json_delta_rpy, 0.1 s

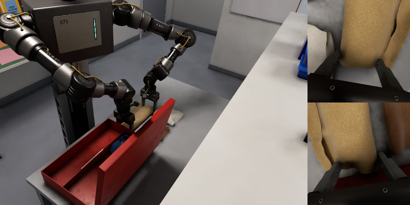R 338 116 23, -4 8 -100, 95 32 -1, 79. L 256 342 24, 0 0 -100, -95 -32 0, 74. Base. Camera 1167 -391 941, -61 52 -60, 60 79 7

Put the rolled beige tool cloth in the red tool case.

{"right": {"position": {"x": 0.7, "y": -0.1, "z": -1.2}}, "left": {"position": {"x": 0.5, "y": 0.3, "z": -1.4}}}
